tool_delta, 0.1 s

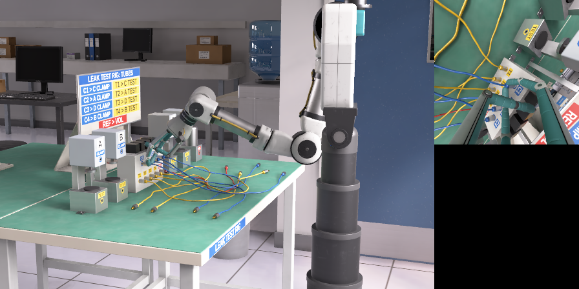R -222 465 2156, -60 76 24, -71 -65 28, 35, tips 0 53 154, 9 0 199, -9 2 199. Base. Camera 562, 0 18 98, 100 0 0

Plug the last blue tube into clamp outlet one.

R502509506500500500497t500500500i489500496m511498496 B500500500
